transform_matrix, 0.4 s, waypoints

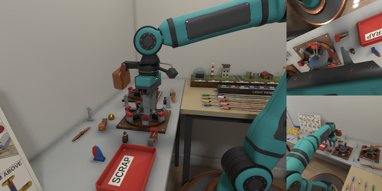R 209 324 99, 0 0 -100, -70 72 0, 41. Camera -307 548 341, 88 -34 -32, -37 -93 -3
matrix: -0.717 -0.697 0.002 0.209 -0.697 0.717 0.000 0.324 -0.001 -0.002 -1.000 0.099; gripper: 0.041

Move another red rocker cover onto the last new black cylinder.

matrix: -0.986 0.169 0.000 0.191 0.169 0.986 0.001 0.323 0.000 0.001 -1.000 0.099
